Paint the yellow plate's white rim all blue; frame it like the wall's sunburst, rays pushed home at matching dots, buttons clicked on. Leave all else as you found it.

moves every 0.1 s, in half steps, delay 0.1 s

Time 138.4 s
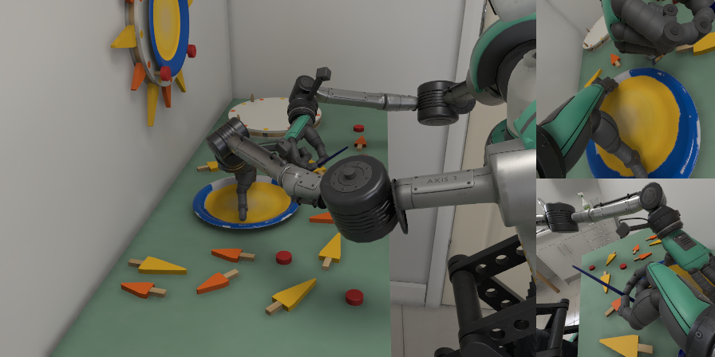C527 R523628507549562439425495434000t518538606i519553608m507545562r490543556l478542551e598614566 L485648512500600500491500400096t515536606i521370607m504370608r487369605l469375583e530595421

R504522489508498507500
R500514482503508501500 Lt500500501m500499500
R498508472502516499500
R496502464500518500500
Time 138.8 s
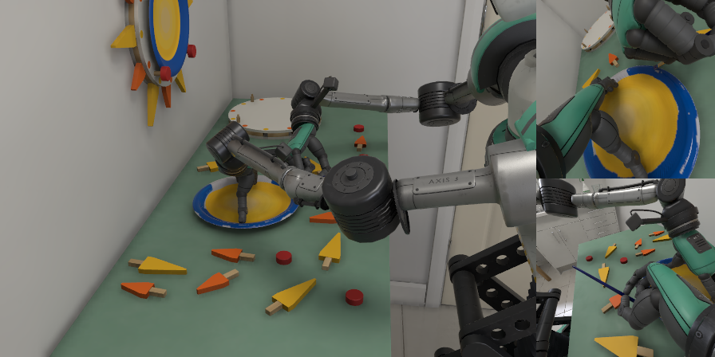C527 R524633503546570445427496432000t518538606i519553608m507545562r490543556l478542551e598615566 L485649512500600501491501400096t515537605i521370607m504370608r487369605l469375583e531596421

R495496467498518501500
R497480481497512499500 Lt500499501
R497464499496506497500e501486511 L499508498m500499501
R494458521487504491500 L499498498
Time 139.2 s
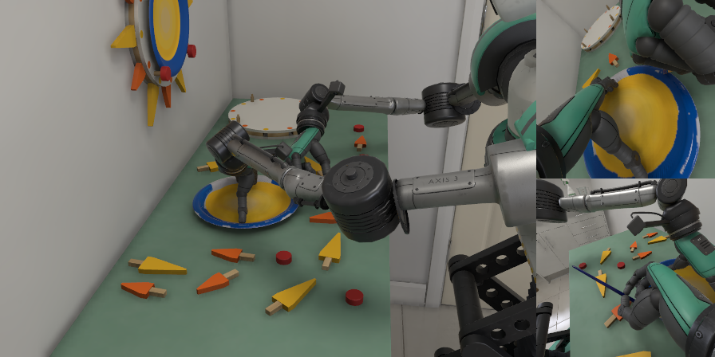C527 R523632497540569440419496441000t518538606i519553608m507545562r490543556l478542551e601616566 L485649512500600501491501400096t515537606i521370607m504370608r487369605l469375583e531596421

R490462534475506485500 L499488498
R489466546469508482500 L500486500500486500500m500499500
R491468549466508481500 L500488500500472500500e490494470
R492468553464508482500 L502494499500464500500
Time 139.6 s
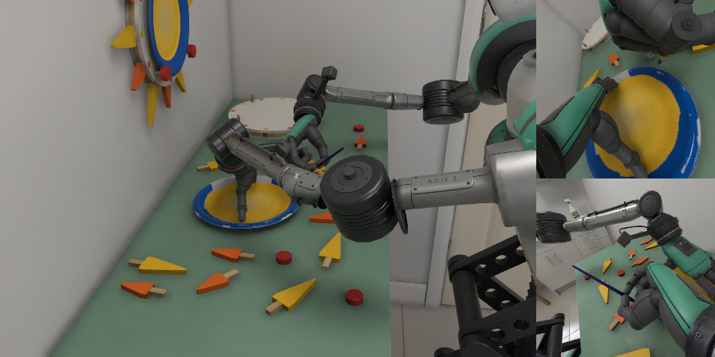C527 R522623502543557430417495445000t518538606i519553608m507545562r490543556l478542551e601614567 L485647512500600500494500400096t515536606i521370607m504369609r487369605l469375583e530596420

R492472555464508482500 L500496500500464500500m500501500
R490474556464508482500 L501498502500464500500
R491476558464508482500 L501498502500464500500
R493480559464506482500 L501500502500464500500
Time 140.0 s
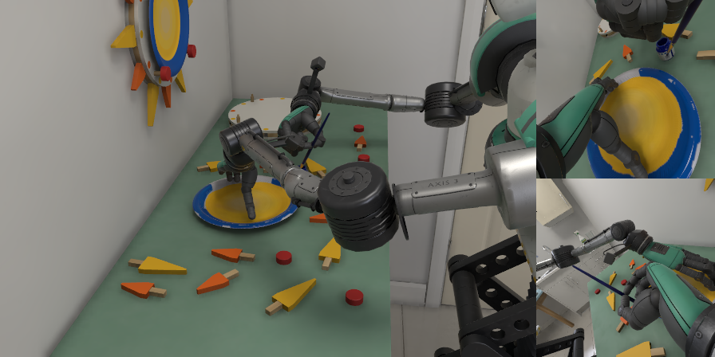C527 R520616513544533416413493452000t518538606i519553608m507545562r490543556l478542551e602616567 L485647512500600500519500402096t515536606i521370607m504370609r487369605l469375583e528595414

R495484558464506482500 L503500501500464500500
R494488556464508482500 L501498502500464500500
R497492553467508483500 L500502500500466500500
R499494543476506487500 L500514500500478500500
